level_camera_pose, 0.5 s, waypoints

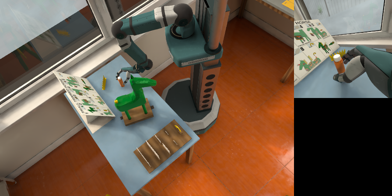R -382 1326 861, -57 58 -58, -73 -4 68, 51, tips 15 13 124, 21 79 125, 4 79 125. Base. Camera 2108, -13 88 47, 99 14 0
R404832465443558442427496568051t500500500i500500500m500500500 B500500500

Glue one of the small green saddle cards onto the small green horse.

R408828468443558442427496568052i500501500m500502500 B499500500
